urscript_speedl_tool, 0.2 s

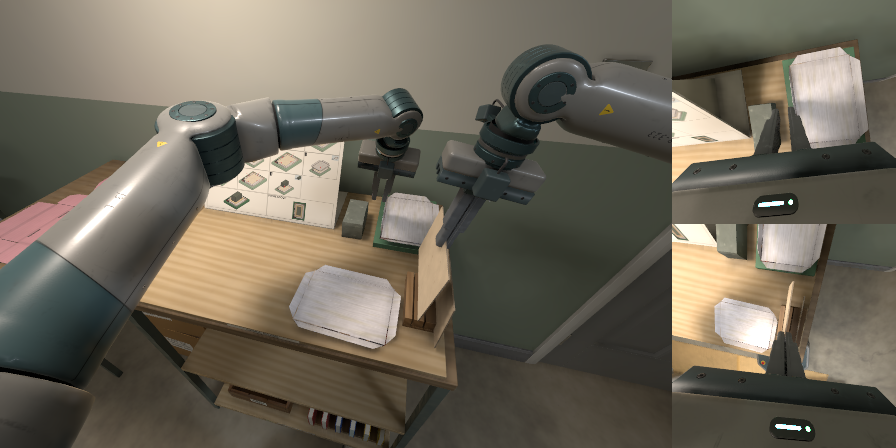R 194 337 346, -16 99 4, 96 16 -24, 1. L 118 419 599, 1 94 34, 97 8 -24, 16. Base. Camera 536, 0 66 75, 100 0 0

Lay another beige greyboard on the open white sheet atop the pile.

speedl(in_tool([0.221, 0.016, 0.012, 0.80, 0.02, -0.02]), a=5) # right
rq_move(255) # right
speedl(in_tool([-0.052, -0.063, -0.041, 0.23, 0.05, 0.09]), a=5) # left
rq_move(223) # left
set_base([0.000, 0.000, 0.00])
